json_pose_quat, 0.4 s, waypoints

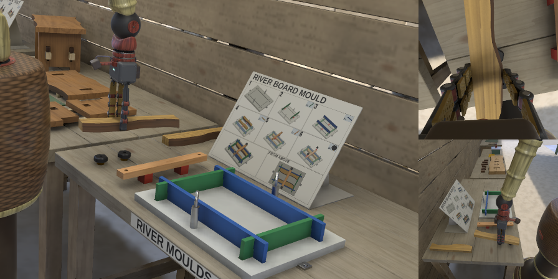R 447 -3 958, -1 1 -100, -25 -97 -1, 53. Base. Camera -473 -1311 1464, 67 67 -32, 73 -67 10
{"arm": {"position": [0.447, -0.003, 0.958], "rotation": [0.004, -0.992, 0.127, 0.003], "gripper": 0.053}, "base": [0.000, 0.000, 0.000]}

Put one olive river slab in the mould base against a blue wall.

{"arm": {"position": [0.464, -0.150, 0.959], "rotation": [0.001, -0.930, 0.368, 0.002], "gripper": 0.041}}
